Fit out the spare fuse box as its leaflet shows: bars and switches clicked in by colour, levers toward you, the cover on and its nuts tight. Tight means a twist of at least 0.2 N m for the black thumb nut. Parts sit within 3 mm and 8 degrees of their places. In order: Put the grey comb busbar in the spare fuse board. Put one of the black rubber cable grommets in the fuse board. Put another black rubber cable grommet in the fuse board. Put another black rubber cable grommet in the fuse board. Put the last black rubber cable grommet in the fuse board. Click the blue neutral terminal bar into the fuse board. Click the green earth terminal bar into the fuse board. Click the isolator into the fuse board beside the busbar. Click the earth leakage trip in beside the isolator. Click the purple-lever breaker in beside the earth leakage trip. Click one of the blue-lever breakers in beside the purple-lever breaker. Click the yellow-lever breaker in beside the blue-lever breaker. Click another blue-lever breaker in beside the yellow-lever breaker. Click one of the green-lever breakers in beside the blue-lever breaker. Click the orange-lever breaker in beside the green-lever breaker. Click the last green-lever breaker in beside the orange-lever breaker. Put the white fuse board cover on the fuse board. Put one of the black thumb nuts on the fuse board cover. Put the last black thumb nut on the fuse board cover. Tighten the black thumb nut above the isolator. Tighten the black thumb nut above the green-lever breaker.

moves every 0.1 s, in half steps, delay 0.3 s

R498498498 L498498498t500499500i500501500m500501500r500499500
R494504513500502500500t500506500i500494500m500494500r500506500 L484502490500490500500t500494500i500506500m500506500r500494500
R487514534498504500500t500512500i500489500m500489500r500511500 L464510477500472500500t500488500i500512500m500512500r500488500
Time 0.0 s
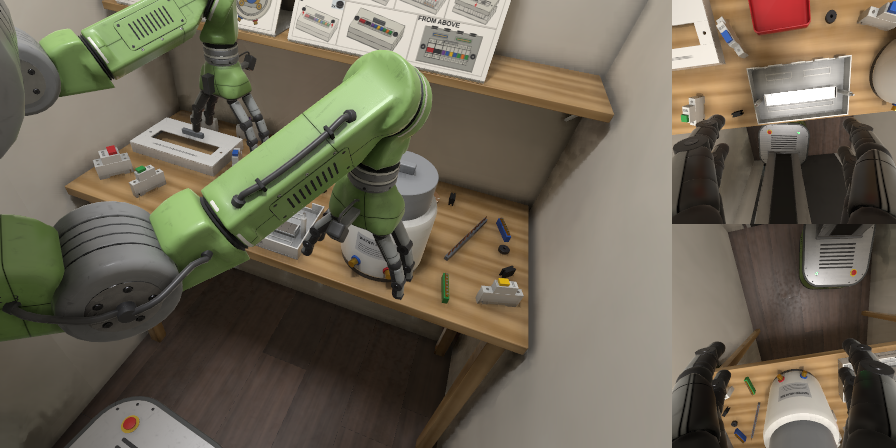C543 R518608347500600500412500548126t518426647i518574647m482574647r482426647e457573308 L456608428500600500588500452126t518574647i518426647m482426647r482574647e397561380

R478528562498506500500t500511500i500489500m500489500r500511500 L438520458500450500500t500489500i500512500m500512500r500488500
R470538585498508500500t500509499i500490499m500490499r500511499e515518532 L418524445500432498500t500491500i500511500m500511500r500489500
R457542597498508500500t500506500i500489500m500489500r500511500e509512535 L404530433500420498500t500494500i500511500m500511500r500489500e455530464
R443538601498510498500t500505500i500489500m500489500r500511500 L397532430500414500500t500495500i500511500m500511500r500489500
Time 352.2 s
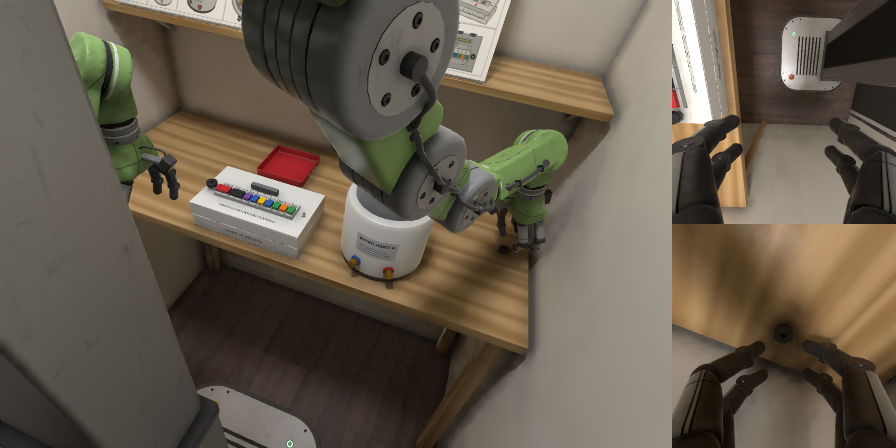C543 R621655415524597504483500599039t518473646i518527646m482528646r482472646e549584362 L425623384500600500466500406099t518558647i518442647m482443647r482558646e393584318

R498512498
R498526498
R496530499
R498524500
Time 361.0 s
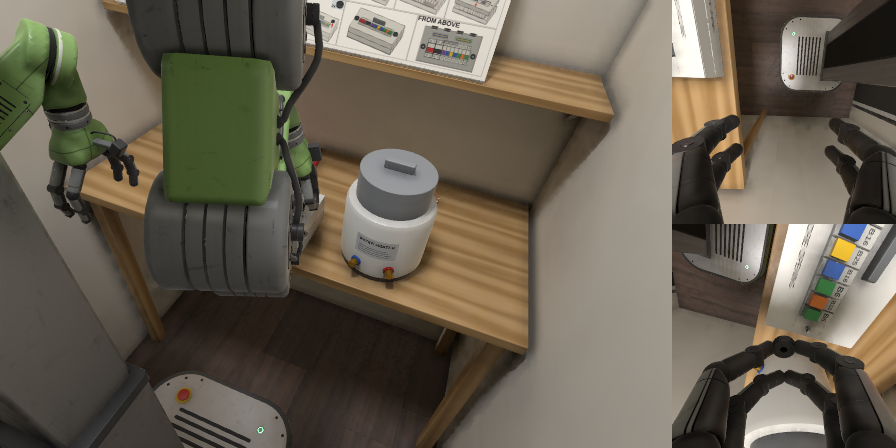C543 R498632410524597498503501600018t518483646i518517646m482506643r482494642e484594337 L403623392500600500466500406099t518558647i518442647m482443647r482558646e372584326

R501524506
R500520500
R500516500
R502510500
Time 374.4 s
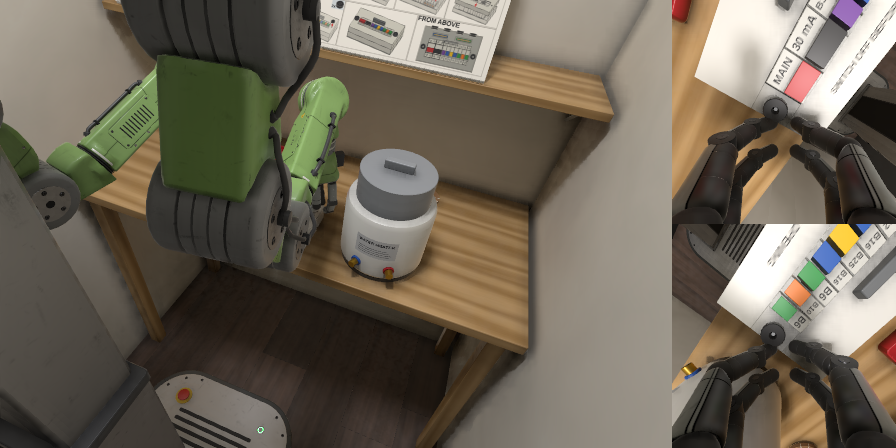C543 R502645419501600500470500595014t516483647i518513647m482514647r482486647e486595344 L432645434500600501510501400016t518514647i518482648m482486647r482515647e394604371

R487500465500596500500t502503499 L516498526500594500500i500505498
R480500471500596500500i500498499 L521498523500594500500
R474500475498594502500 L529498518500596500500t500497499i500504499
R478500473498572502500i500493498 L525498519500574498500t500495499
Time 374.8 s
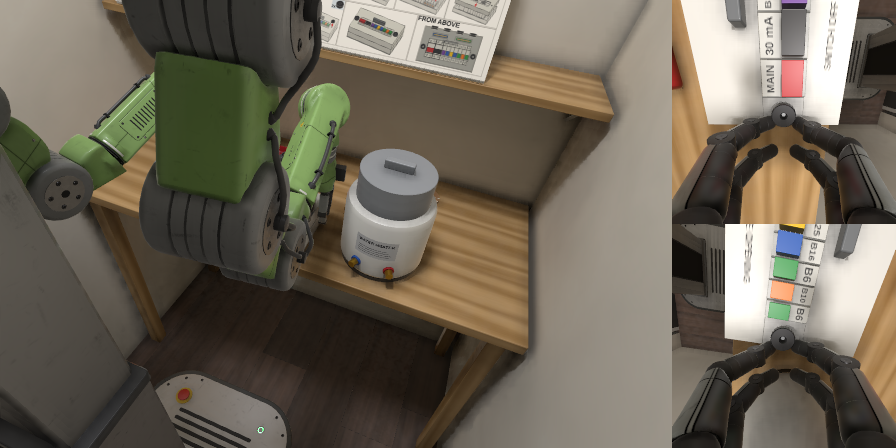C543 R502645413501600500532499595015t518485647i518517647m482514647r482486647e485598338 L433645439500600500449500414016t518516647i518484647m482486647r482515647e396602376

R489502465t499500500i500490497 L516498526500534498500t500493499
R510502472500482500500t499499500i500487496 L493498521502480500500t500491498i500499500
R536502497500432500500i500485496 L464498501502432500500t500491497i500498501
R544500528500400500500i500489497e509482537 L448498475502400500500e486508486
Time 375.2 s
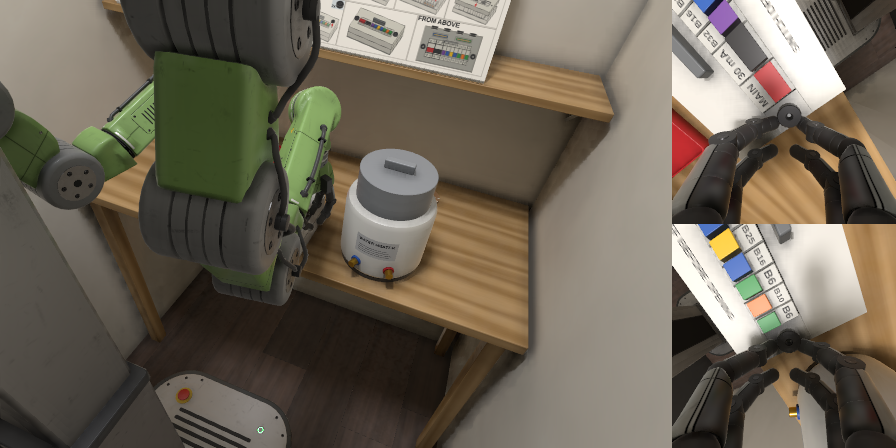C543 R498645408500600500577499563020t519487646i518524649m482514647r482486647e484599333 L437645444500600499411500455016t518520648i518488646m482486647r482515647e399601381

R538498553500388500500i500498500 L451498450500388500500t500501500i500498501
R515498565500384500500i500504501 L473500435500384500500t500503501i500499500
R489498566500384498500 L498502432500384500500
R474498544502406498500i500504501 L517500451500406500500
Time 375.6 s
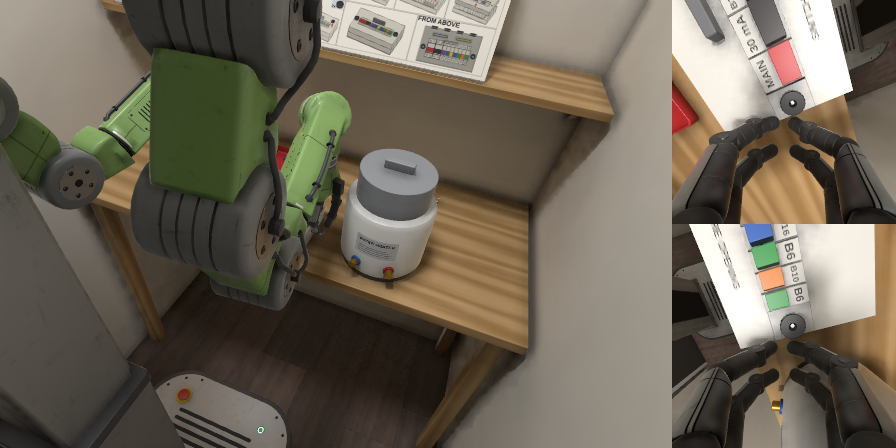C543 R505645410500600500537500593007t519486646i518509645m482514647r482486647e485596339 L431645442500600500444500417008t518510645i518487647m482486647r482515647e396603375

R473496510502446500500 L526500484500446500500t500501500
R483498480500498500500 L520500511500498500500
R493500467500548502500 L510498527500548500500
R499500464500580502500 L506498529498580498500
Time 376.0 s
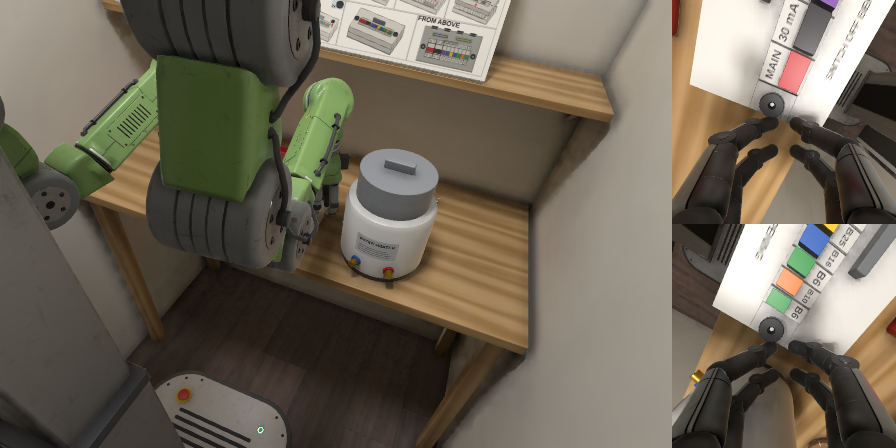C543 R503645421500600500467500594012t518486646i518513646m482514647r482486647e487594346 L431645431500600500513500401012t518513646i518486647m482486647r482515647e392604368

R499500464500592502500t502504499 L506500529498592500500i500505499
R495500466500596500500 L512498529500596500500i500505499
R487500465500596500500t501503499i500499500 L516498526500596498500i500505499
R486500474500576500500 L515498520500574498500
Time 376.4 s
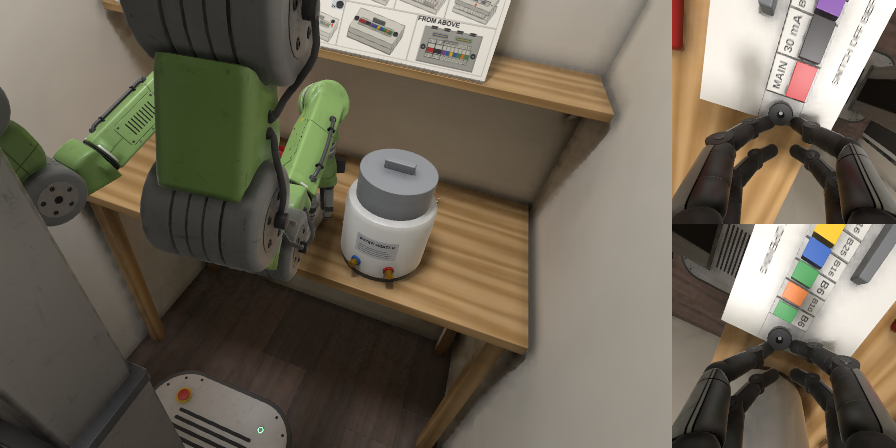C543 R502645416500600500500500600015t518484647i518515646m482514647r482486647e486596341 L432645437500600500479500402016t518514646i518483647m482486647r482515647e395604373

R490500485500540500500t501502499i500496499 L510498511500540500500
Rt501502500i500494499 Lt501496499
Ri500492498 Lt501495499
Lt501494499i500501499
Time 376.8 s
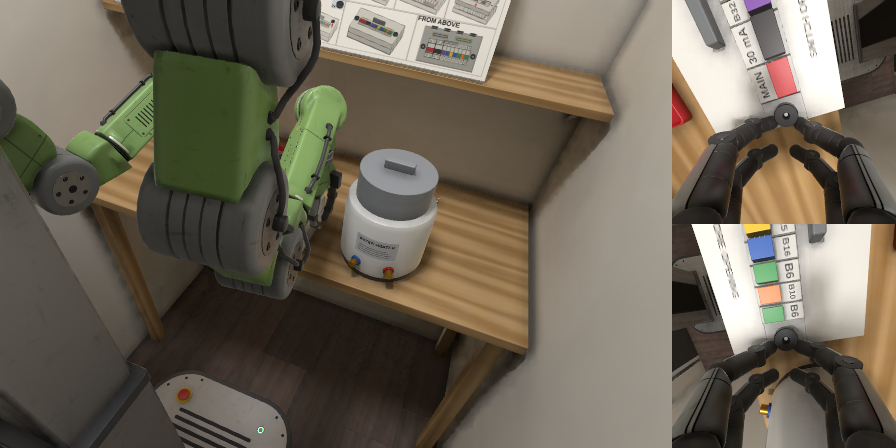C543 R501645411501600500554499584017t519486646i518519648m482514647r482486647e485598337 L435645441500600500430500428015t518518647i518487647m482486647r482515647e397602377

R493500491500522502500t500501500i500491498 L508498501500520498500
R482502484500556502500i500490497 L519498507500554498500t500493498
R480502474498560500500t499501499i500489496 L524498515500560500500
R487502465498530500500i500487496 L518498526502532500500t500491497i500500499
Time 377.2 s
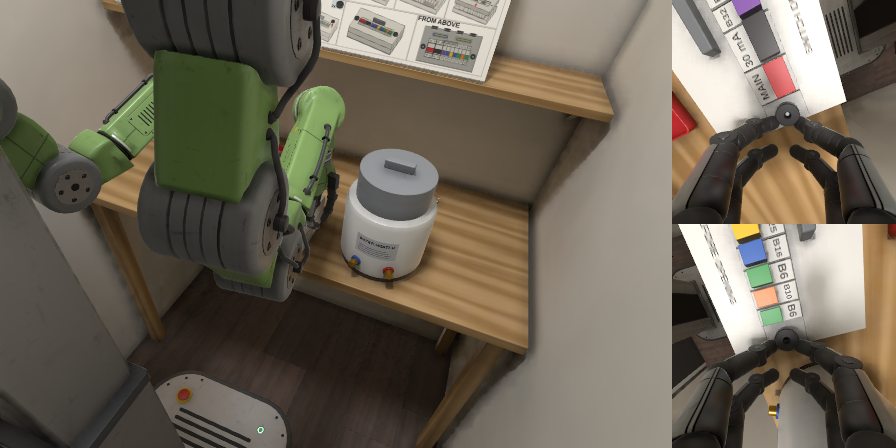C543 R500645411501600500556499583016t519486647i518519648m482514647r482486647e484598336 L435645442500600500428499431014t519517648i518487646m482486647r482515647e398602378

R508502473498482502500t499499500i500484495 L495498521502482498500i500499501
R534502497500432502500i500482494 L464498501500432498500t501490496i500498501
R544498528500400500500 L448498473500400500500
R538498553500388500500i500502501 L451500450500386500500t500503501
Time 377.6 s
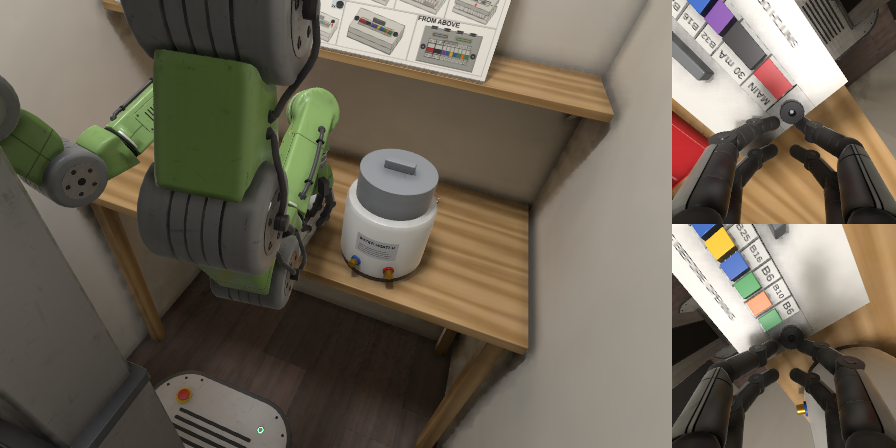C543 R498645406501600500577499564016t519487646i518520648m482514647r482486647e484599332 L438645446500600500411500454011t518515647i518488645m482486647r482515647e400601381

R515498565500384500500i500507503 L471500437500384500500t500505502
R489498566500384500500i500508503 L498500432500386500500t500505502
R474498544502406498500i500505502 L519500451500408502500t500503501
R473498508502446500500i500503501 L526500484500444502500
